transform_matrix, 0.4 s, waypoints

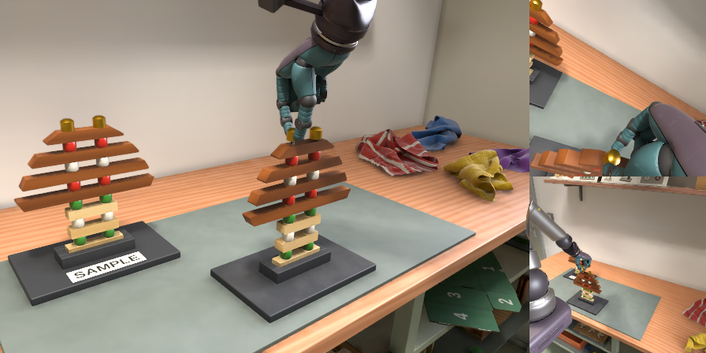R 468 107 249, 0 1 -100, 96 -26 -1, 5, tips 15 33 124, 15 62 125, 7 44 66, -10 41 58, -21 41 53. Base. Camera 29 537 394, 71 -62 -33, -64 -77 4
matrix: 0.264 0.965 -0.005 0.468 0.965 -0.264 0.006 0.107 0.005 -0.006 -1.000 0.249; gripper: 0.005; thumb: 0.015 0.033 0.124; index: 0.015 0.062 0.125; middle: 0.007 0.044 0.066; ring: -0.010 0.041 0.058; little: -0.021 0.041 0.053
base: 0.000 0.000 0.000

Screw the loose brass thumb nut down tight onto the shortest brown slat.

matrix: 0.268 0.963 -0.003 0.467 0.963 -0.268 0.005 0.106 0.005 -0.004 -1.000 0.248; gripper: 0.010; thumb: 0.015 0.029 0.124; index: 0.016 0.067 0.125; middle: 0.007 0.045 0.067; ring: -0.010 0.041 0.060
base: 0.000 0.001 0.000
